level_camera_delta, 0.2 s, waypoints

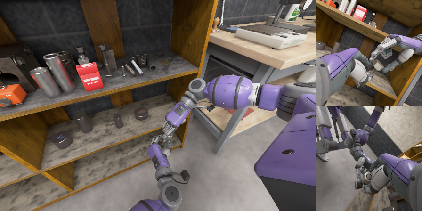R 46 458 330, -32 94 -7, -62 -27 -73, 32, tips 15 14 124, 15 79 125, 6 43 74, -10 40 66. L 30 498 326, 37 33 87, 81 35 -48, 12, tips 15 -33 123, 23 -59 125, 6 -59 125, -10 -43 56. Head -36 42. Camera 1083, 0 67 74, 100 0 0

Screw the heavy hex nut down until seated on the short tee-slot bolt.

R499500499500501500500t500500500i500500500m500500500r500500499 L500499500500500500488t503475490i499511496m499511495r500500500
